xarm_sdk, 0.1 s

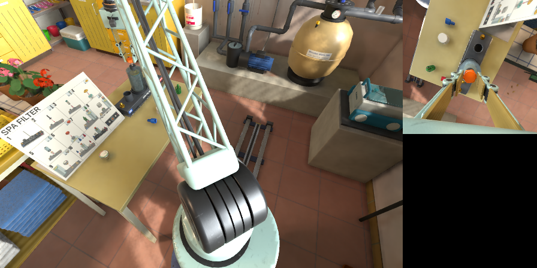R 767 -612 1062, 0 0 -100, 96 26 0, 40. Base. Camera 10 141 1623, 25 -57 -78, -92 -40 0
arm.set_servo_cartesian([767.4, -612.2, 1062.4, -179.9, -0.1, 105.2])
arm.set_gripper_position(192)
base.move(0.0, 0.0, 0.0)

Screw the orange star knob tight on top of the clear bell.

arm.set_servo_cartesian([768.7, -612.7, 1060.4, -179.9, -0.1, 110.2])
arm.set_gripper_position(146)
base.move(0.0, 0.1, 0.0)
